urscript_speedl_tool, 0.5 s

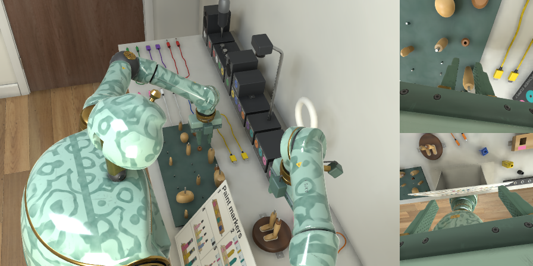R 224 867 597, 0 100 0, 34 0 -94, 110. L 60 1237 1144, 0 100 -1, 97 0 26, 27. Base. Camera 1322, 3 72 69, 100 -4 0

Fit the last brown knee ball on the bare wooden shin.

speedl(in_tool([0.000, 0.000, 0.000, 0.00, 0.00, 0.00]), a=5) # right
rq_move(0) # right
speedl(in_tool([0.040, -0.012, 0.078, 0.00, 0.00, 0.00]), a=5) # left
rq_move(192) # left
set_base([0.000, 0.000, 0.000])
